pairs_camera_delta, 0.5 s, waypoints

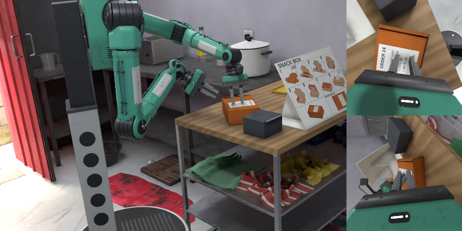R 182 -94 1763, 86 51 0, -48 83 28, 13. L 293 -62 1828, 13 99 -1, -99 13 2, 28. Base. Camera 629, -10 -94 -32

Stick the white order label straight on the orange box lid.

R: position x=-4 y=-26 z=-47 rotation rx=+0.1 ry=+0.0 rz=+0.3 grip=+47 | L: position x=-5 y=-54 z=+3 rotation rx=+0.1 ry=-0.1 rz=+0.0 grip=+22 | base forward=+0 left=+0 turn_left=+0.0
